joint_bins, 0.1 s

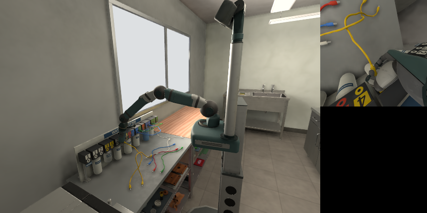R joints -7 65 65 36 -97, 724 50 173, 34 -56 -76, -5 79 -61, 0, tips 23 38 105, 18 59 106, 6 45 63. Torso joints 794. Base. Camera -2 1002 768, 36 -90 -25, -93 -37 -4

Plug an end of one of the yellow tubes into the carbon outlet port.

127 125 133 125 129 0 128 128 128 128 128 128 128 128 128 128 128 128 128
